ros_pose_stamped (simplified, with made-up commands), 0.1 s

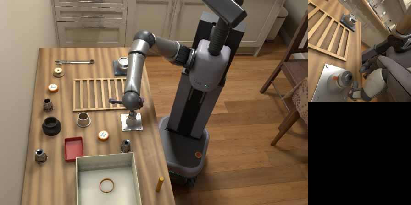R 424 -266 100, 0 0 -100, -100 7 0, 15, tips 14 19 90, 14 57 91, 5 36 62, -8 34 55. Base. Camera 1262 -54 1164, -65 -10 -75, -30 94 13
pose: {position: {x: 0.4242, y: -0.2660, z: 0.1000}, orientation: {x: 0.682, y: -0.731, z: 0.001, w: 0.000}}
gripper: {position: 0.0151}
thumb: {thumb_x: 0.0136, thumb_y: 0.0192, thumb_z: 0.0902}
index: {index_x: 0.0145, index_y: 0.0573, index_z: 0.0911}
middle: {middle_x: 0.0050, middle_y: 0.0365, middle_z: 0.0621}
ring: {ring_x: -0.0080, ring_y: 0.0340, ring_z: 0.0551}
base: {forward: 0.0000, left: 0.0000, turn_left: 0.000}

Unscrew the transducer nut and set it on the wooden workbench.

pose: {position: {x: 0.4256, y: -0.2662, z: 0.0952}, orientation: {x: 0.427, y: -0.904, z: 0.000, w: 0.001}}
gripper: {position: 0.0165}
thumb: {thumb_x: 0.0136, thumb_y: 0.0191, thumb_z: 0.0907}
index: {index_x: 0.0142, index_y: 0.0589, index_z: 0.0913}
middle: {middle_x: 0.0050, middle_y: 0.0373, middle_z: 0.0626}
ring: {ring_x: -0.0080, ring_y: 0.0332, ring_z: 0.0555}
base: {forward: 0.0001, left: 0.0000, turn_left: 0.000}
